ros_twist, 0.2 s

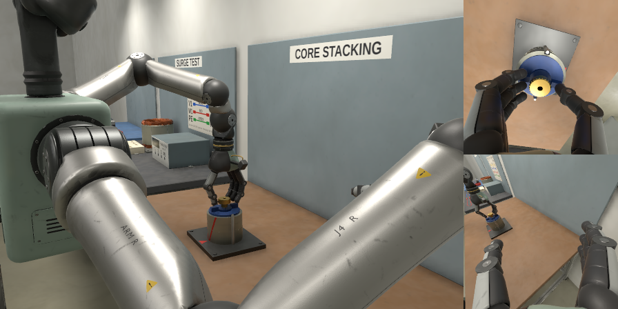R 527 -445 301, 61 72 -33, 75 -66 -4, 126, tips 0 -75 145, 23 74 147, 0 74 147, -23 74 147. L 519 125 139, 0 1 -100, -100 -7 0, 47, tips 0 33 145, 23 -31 146, 0 -31 147, -23 -31 147. Base. Camera -36 -800 499, 52 83 -21, 85 -53 -1

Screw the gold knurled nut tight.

right_twist: {linear: {x: 0.000, y: 0.000, z: 0.000}, angular: {x: 0.00, y: 0.00, z: 0.00}}
right_gripper: {position: 0.126}
right_thumb: {thumb_x: 0.000, thumb_y: 0.000, thumb_z: 0.000}
right_index: {index_x: 0.000, index_y: 0.000, index_z: 0.000}
right_middle: {middle_x: 0.000, middle_y: 0.000, middle_z: 0.000}
right_ring: {ring_x: 0.000, ring_y: 0.000, ring_z: 0.000}
left_twist: {linear: {x: -0.001, y: -0.002, z: 0.001}, angular: {x: 0.01, y: 0.01, z: -0.07}}
left_gripper: {position: 0.039}
left_thumb: {thumb_x: 0.000, thumb_y: -0.023, thumb_z: 0.000}
left_index: {index_x: 0.000, index_y: 0.026, index_z: 0.000}
left_middle: {middle_x: 0.000, middle_y: 0.028, middle_z: 0.000}
left_ring: {ring_x: 0.000, ring_y: 0.023, ring_z: -0.001}
cmd_vel: {linear: {x: 0.000, y: 0.000}, angular: {z: 0.00}}
